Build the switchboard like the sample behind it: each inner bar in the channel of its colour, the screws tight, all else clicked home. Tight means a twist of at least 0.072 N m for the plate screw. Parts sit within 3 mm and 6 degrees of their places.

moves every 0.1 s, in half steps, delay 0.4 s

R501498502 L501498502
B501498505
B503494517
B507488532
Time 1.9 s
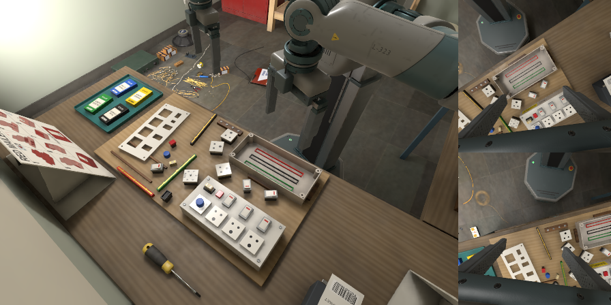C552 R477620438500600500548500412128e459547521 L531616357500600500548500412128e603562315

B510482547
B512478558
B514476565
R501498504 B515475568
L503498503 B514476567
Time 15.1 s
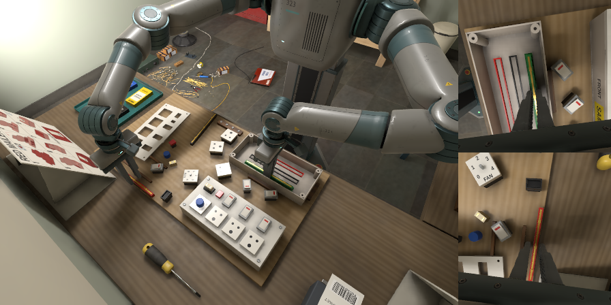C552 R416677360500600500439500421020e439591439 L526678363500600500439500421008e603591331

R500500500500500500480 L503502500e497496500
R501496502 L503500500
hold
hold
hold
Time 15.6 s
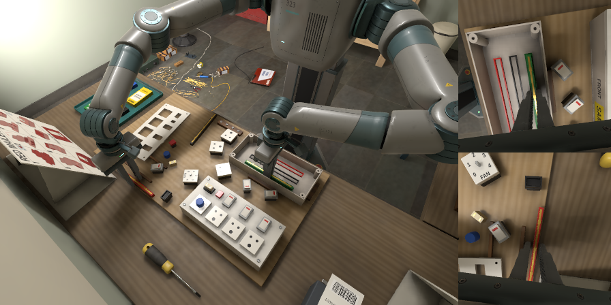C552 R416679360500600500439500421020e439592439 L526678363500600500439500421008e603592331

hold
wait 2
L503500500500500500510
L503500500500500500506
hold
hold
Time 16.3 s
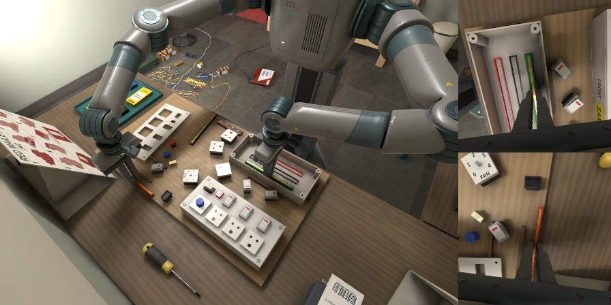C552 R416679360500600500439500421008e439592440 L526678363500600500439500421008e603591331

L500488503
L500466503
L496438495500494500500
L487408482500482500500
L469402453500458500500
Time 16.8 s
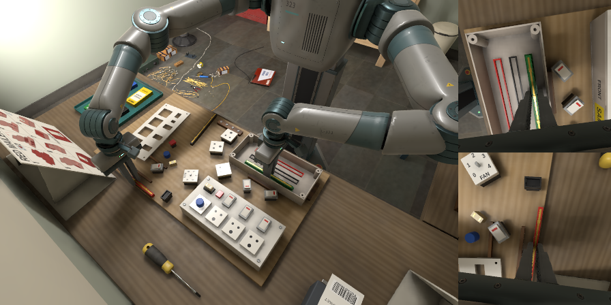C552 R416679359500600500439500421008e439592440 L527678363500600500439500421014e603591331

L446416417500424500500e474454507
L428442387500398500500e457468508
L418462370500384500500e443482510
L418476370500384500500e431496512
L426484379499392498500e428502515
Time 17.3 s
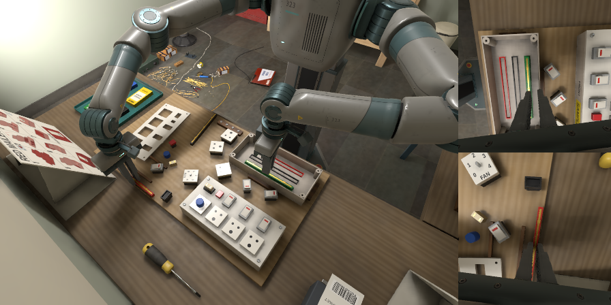C552 R416679359500600500439500421008e439592440 L523663358499600500452500412014e604584331

L440490401497410500500e431504515
L455494427497432500500
L472496453497456500500
L486498478498476501500
hold
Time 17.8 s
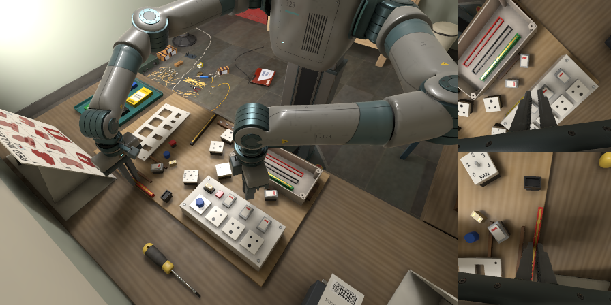C552 R416679359500600500439500421008e439592440 L506656331500600501530501405014e593579334

L500500500
hold
hold
R503478503
R505454503
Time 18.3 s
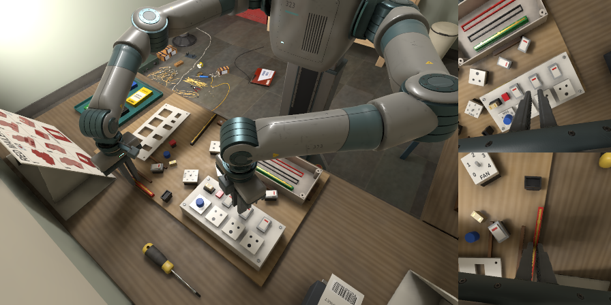C552 R416679359500600500439500421008e439592440 L501656323500600501554501416014e586579335

R522426510e494450511
R547414520
R584424533
R619446542
R644468550
R655478550
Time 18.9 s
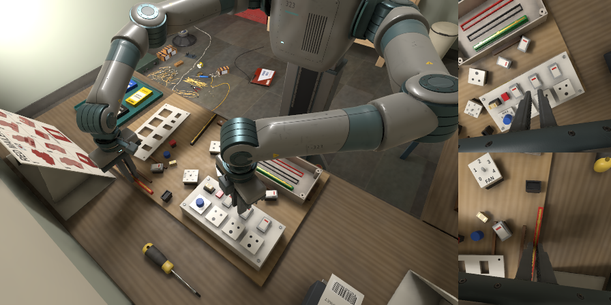C552 R417673360500600500439500421008e438587441 L501656323500600501554501416014e586579335

R661484551
R663488547e513462494
R664492542
R666494536
R669498530
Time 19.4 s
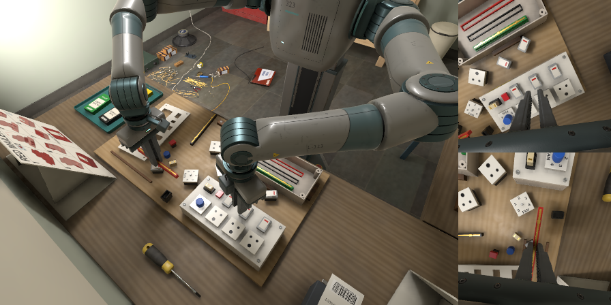C552 R440662367499600500439499421008e433573450 L501656323500600501554501416014e586580335

R669498523
R667500519
R666502514e572490427
R668504510e583490422
R668506504
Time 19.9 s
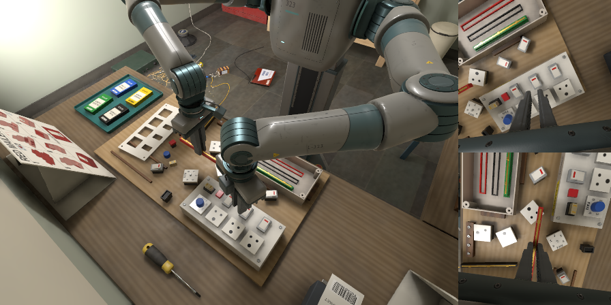C552 R475660375499600500439499421008e437565446 L501656323500600501554501416014e586579335

R669512502
R660518498
R629540499
R589562499
R547570502
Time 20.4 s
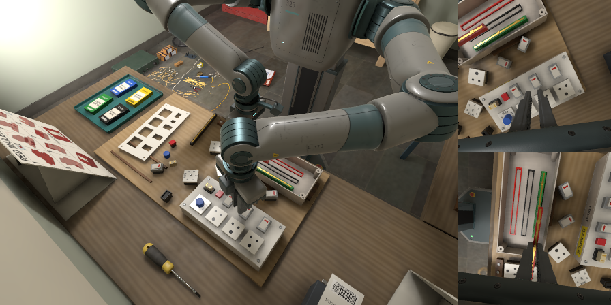C552 R511661378499600500439500421008e453562431 L501656323500600501554501416014e586579335

R518560503
R503538503
R500518503
Re502502499
hold
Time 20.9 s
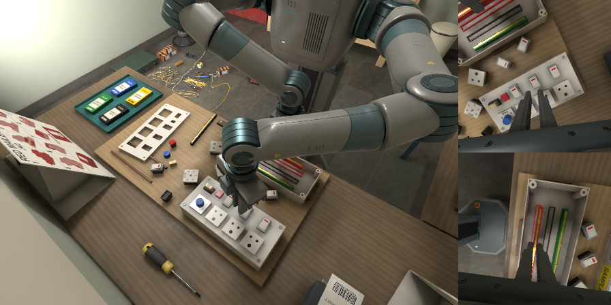C552 R536671377499600501439500421008e471568417 L502656323500600501554501416014e586579335

hold
hold
R500498503
R501498502
R501500502
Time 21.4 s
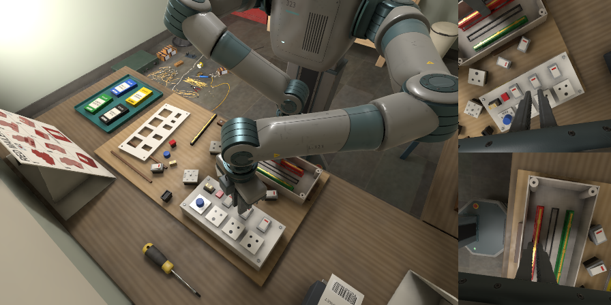C552 R536676377500600500439500421008e472571416 L502656323500600501554501416014e586579335

R501502502
R500504503
R500504503
R500504503
R500504503
R500504503
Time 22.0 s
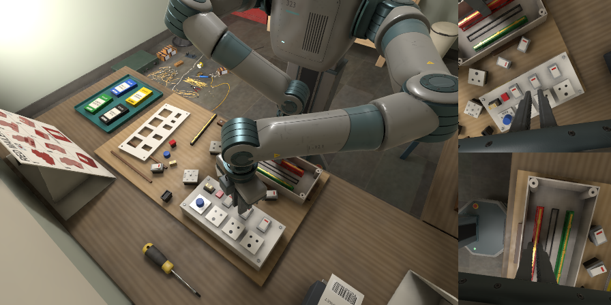C552 R537676377500600500439500421008e472571416 L502656323500600501554501416014e586579335

R500504503
hold
hold
hold
R501506502
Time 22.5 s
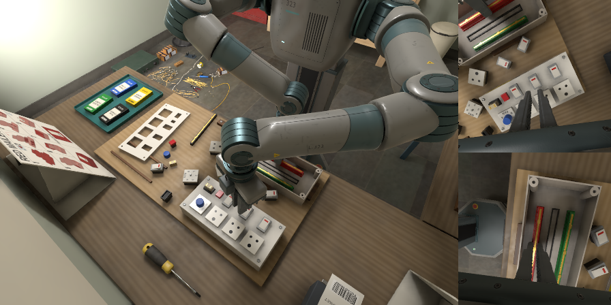C552 R537677377500600500439500421008e472572416 L502656323500600501554501416014e586579335

R501510502
R501516502
R501522502
R501530502
R501536502
hold
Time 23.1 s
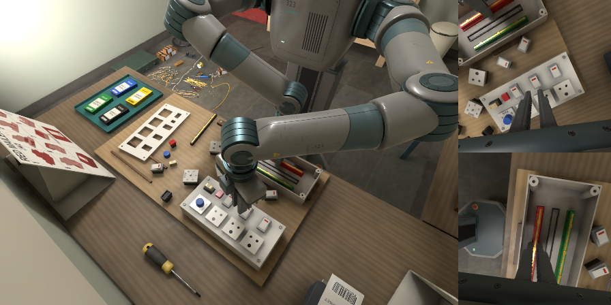C552 R536678377501600500439500421008e471572416 L501656323500600501554501416014e586579335

hold
R501526502500500500500
R501516502
R501510502
R501504502
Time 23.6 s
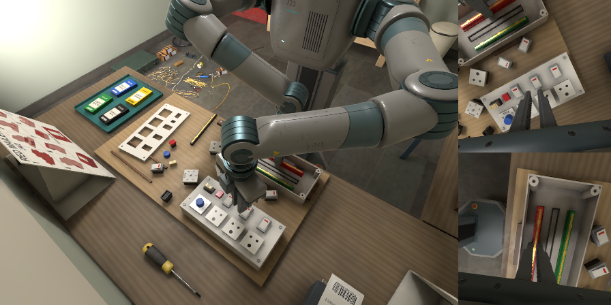C552 R536678377500600500439500421008e472573416 L502656324500600500554500416014e585580335

R501502502
hold
hold
hold
R501504502
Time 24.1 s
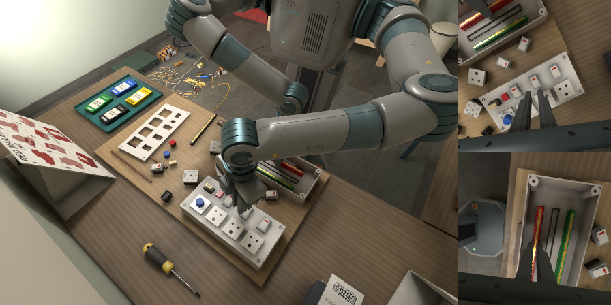C552 R536678377500600500439500421008e472572416 L501656323500600501554501416014e586580335

R501508502 L500498503
R501518502
R501526502
R501534502
R501542502
hold
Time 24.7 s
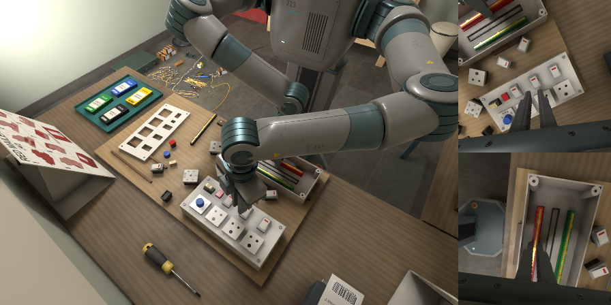C552 R536678377499600500439500421008e472572416 L502656323500600501554501416014e586579335

hold
R501530502
R501516502
R501508502
R501500502
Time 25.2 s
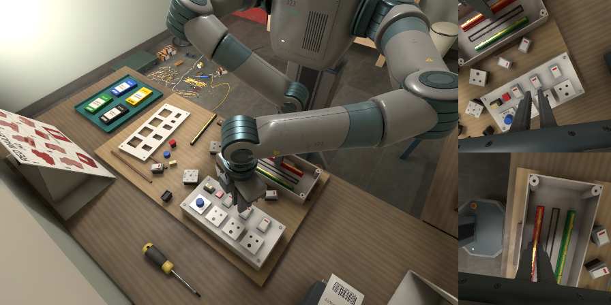C552 R536678377499600499439499421008e472573416 L501655324500600500554500416014e585580335

hold
R501498502
hold
hold
hold
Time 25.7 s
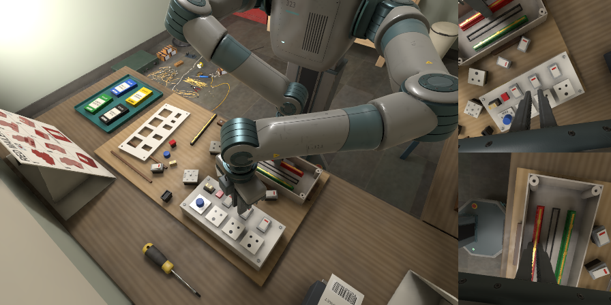C552 R536678377500600500439500421008e472573416 L501656323500600501554501416014e586580335

R501498502500500500510 L500498503497500500500
R501496502500500500506
R500478503
R495458504
R481434509e479458521
R457422514500498500500e459450535
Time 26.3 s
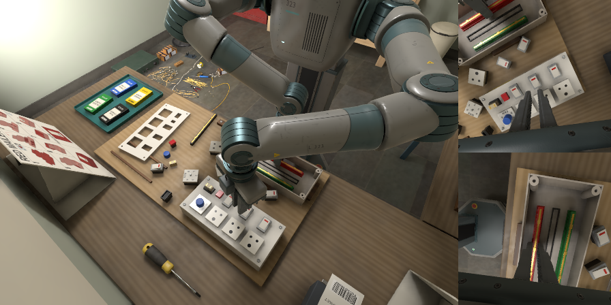C552 R537678377500600500439500421018e472573416 L502656323500600500554500416014e586579335

R416430525500496500500e430452556
R377452535
R354470542500496500500 L500500503
R345480545500496500500
R344484543500494500500
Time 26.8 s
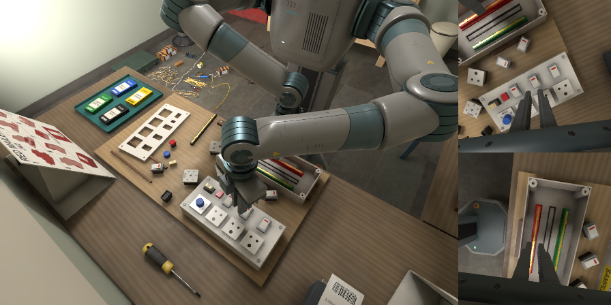C552 R534669377500600500439499421014e469566419 L502656323500600499554500416014e586579335

R344488543e404500603 L501498507500500500505
R344488543501496502500 L492502528500498500500
R344490543501496502500 L482504555500492500500
R345490545501494502500 L470508593500486500500
R342490544e436514603 L461508619500482500500
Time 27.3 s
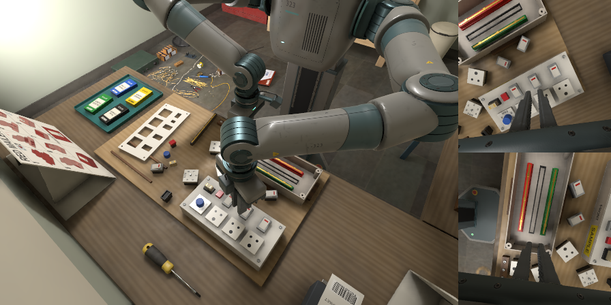C552 R505662385500600499442499419014e446561438 L501656323500600499554500416014e586579335

R342490544501496502500e443512602 L455510640500480500500e442496522
R344490543501496502500e452514597 L451510651500478500500e430494526
R345490542500494500500e458518592 L451510654500478500500e423496533
R345492545e466520586 L451512654501476502500e417504535
R344492543500496503500e470520579 L451512654503476500500e413504544
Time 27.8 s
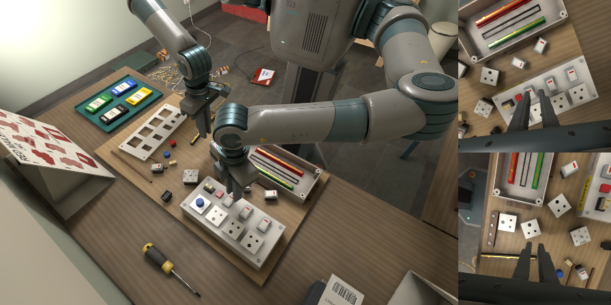C552 R471660394500600500445500417014e428562462 L497657336500600499559500420019e582579336

R348490542500496503500e477520568 L451514654503476500500
R363490537500496503500e484516554 L454516654500478500500
R380490533500496503500 L453520653500478500500
R409488526501496502500 L454524651501478502500
R436488518 L454530649501478502500
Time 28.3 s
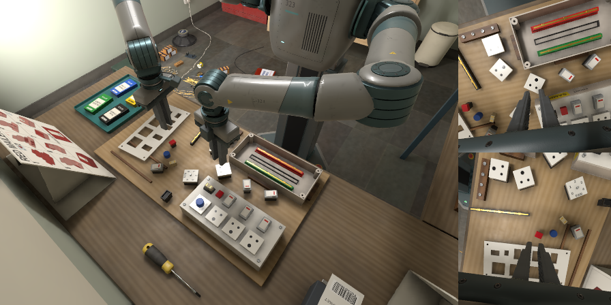C552 R437658403501600500448500415014e419565483 L486660368500600499572499431019e566578343

R465492509 L460536633501480502500
L467540614501482502500e427530566
L476540579501488502500e447526552
R503496500 L487538549501492502500
L496526522
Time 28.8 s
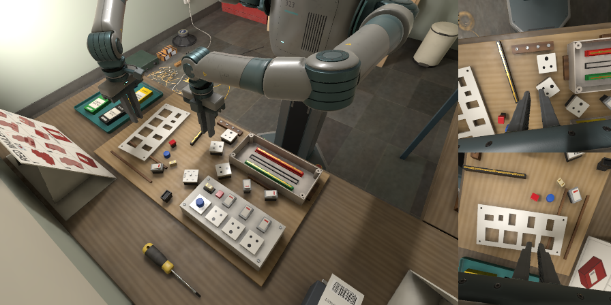C552 R413656409501600500450500413014e416568492 L475665401500600499583499444019e546580357

hold
hold
hold
hold
hold
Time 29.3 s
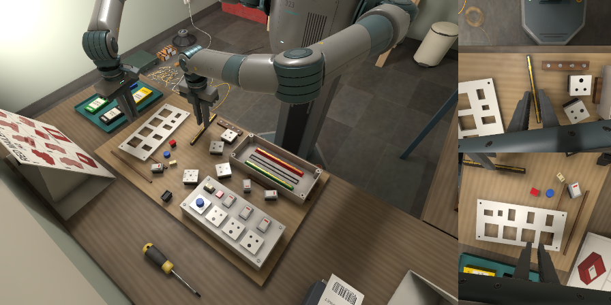C552 R410656410500600500450500413014e416568493 L470673417500600499587499451019e535585367

hold
R504498499 L506498500
hold
hold
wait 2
L503508500
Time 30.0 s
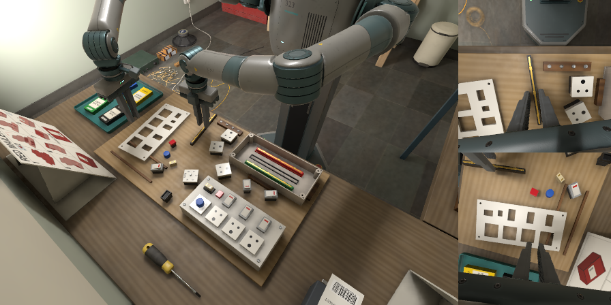C552 R411656410500600500450500413014e416568493 L470674418500600500587500452019e535585367

L500516500
L501522502
L503520500
L503516500
R504496499498500501500 L503510500
L503506500
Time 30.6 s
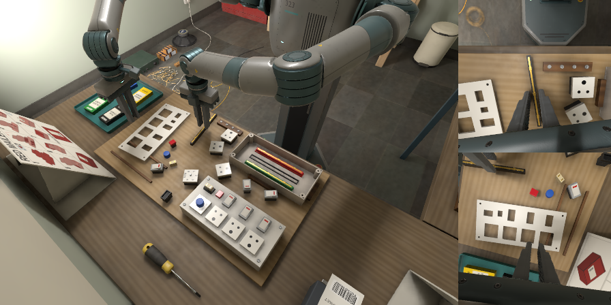C552 R411656410500600500450500413014e416568493 L470675418500600500587500452019e535586367

L503504500
hold
L503500500500500500481
hold
hold
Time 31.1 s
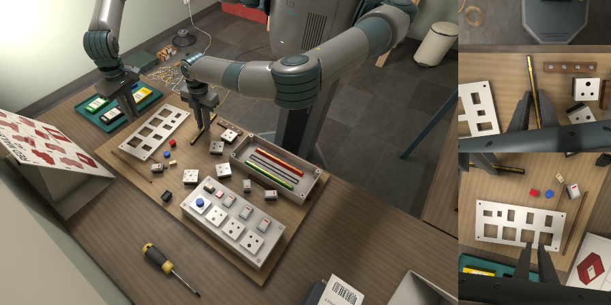C552 R411656409500600500450499413014e416568493 L470679417500600500587500452019e535588367

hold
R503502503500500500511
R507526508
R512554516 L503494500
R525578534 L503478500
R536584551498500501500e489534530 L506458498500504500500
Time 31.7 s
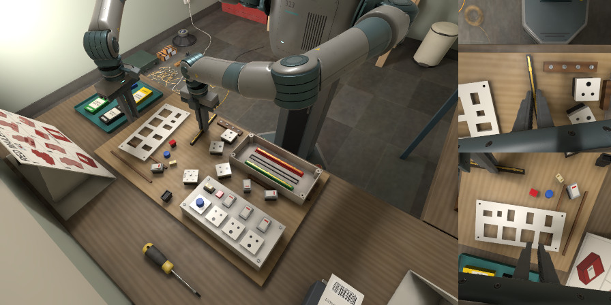C552 R411656409500600500450499413014e416568493 L470679417500600499587500452008e534589367

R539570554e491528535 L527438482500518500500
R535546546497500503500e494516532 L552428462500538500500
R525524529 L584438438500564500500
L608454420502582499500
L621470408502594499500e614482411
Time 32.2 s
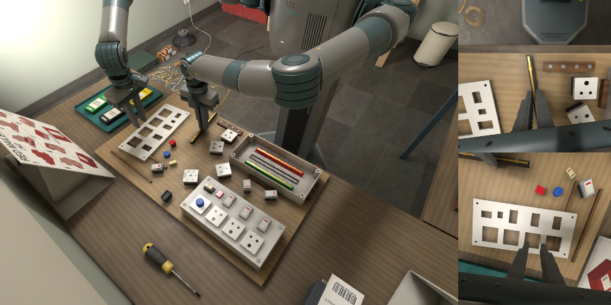C552 R414667414500600500450499413025e415573496 L470676417500600500587500451008e535587367

L626478404502598499500e625484415
L627486405499600498500e635486420
L630490405499602498500
L630494405499602498500
L630498403499602498500
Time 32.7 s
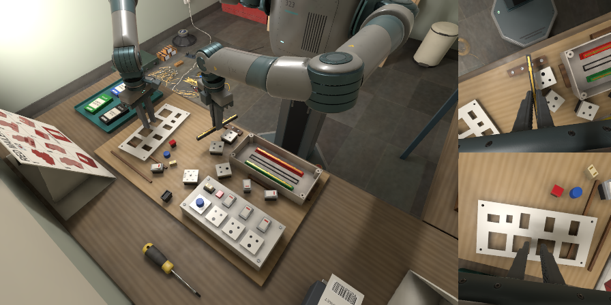C552 R418674420498600498450498413025e414575501 L487665404499600500557500418008e552580352

L629504404499600498500e655506453
L624514408499596498500e646510466
L596536430499574498500
L561558455499550498500
L530564479
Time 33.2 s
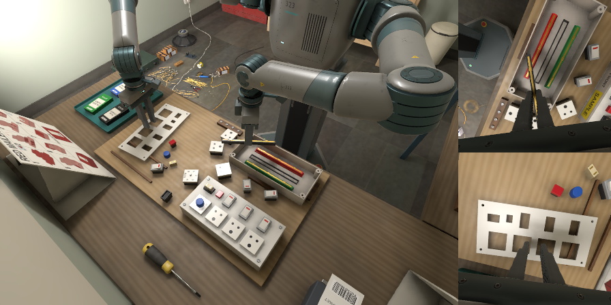C552 R418674420499600498450498413025e414575501 L513663384499600500485500401008e582578336

L512554492
L504534499
hold
hold
hold
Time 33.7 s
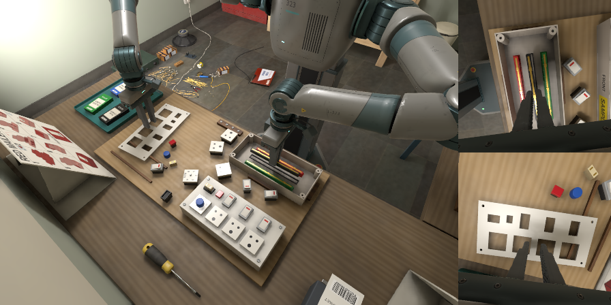C552 R418674420498600498450498413025e414575501 L531671370500600500440500420008e604584331

hold
hold
hold
L501498502
L500498503503500500500
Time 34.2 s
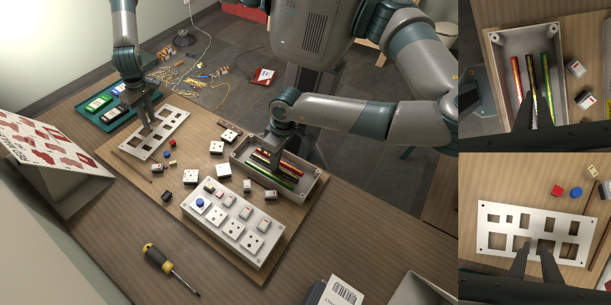C552 R418674420498600498450498413025e414575501 L532676369500600500439500421008e604586331

L500500503
L500502503
L501504502
hold
L503504500
L503504500
L503506500
L501506502
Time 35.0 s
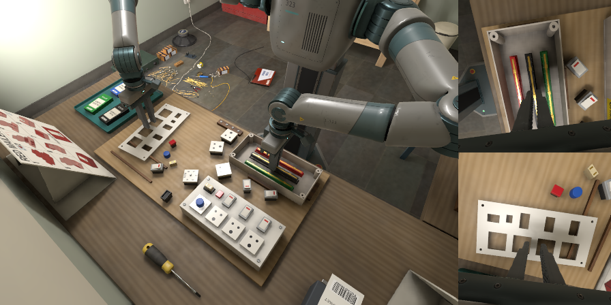C552 R418674420498600498450498413025e414575501 L531676370500600501439501421008e604587331

hold
hold
R501498502 L501504502
R501500502502500499500 L503508500
R504510502 L503514500
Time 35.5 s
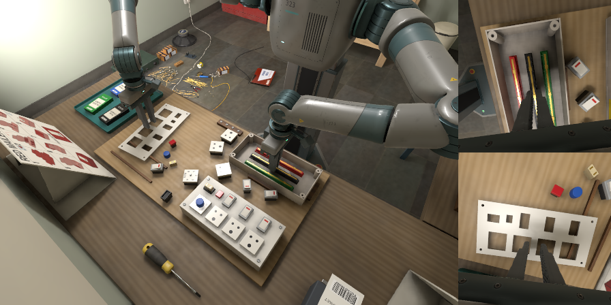C552 R418674420498600498450498413025e414575501 L531678370500600501439501421008e604588331

R506520500 L503522500
R506524500 L503528500
R503522500 L503532500
R502518499 L503534500
R500514497 L503532500
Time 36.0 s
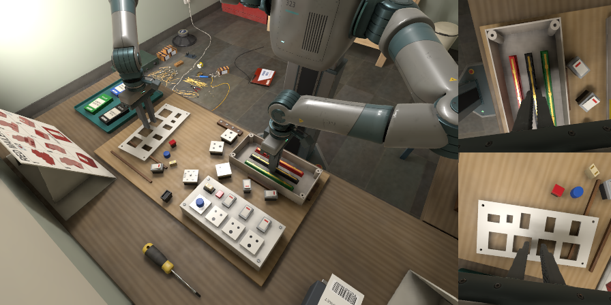C552 R418675420499600499450499413025e414575500 L531678370500600500439500421008e604588331

R500508497 L503524500
L503514500
L503508500
R503498500500500500475 L503502500
L503500500
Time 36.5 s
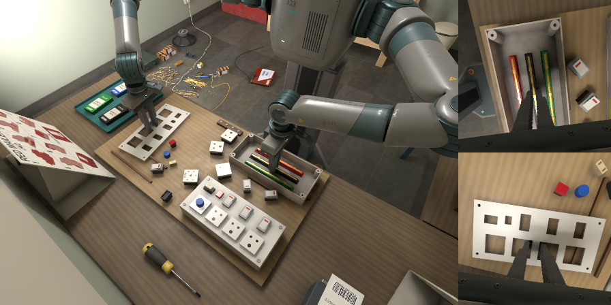C552 R419679421499600499450499413025e414578499 L531678370500600500439500421008e604589331

hold
hold
hold
hold
hold
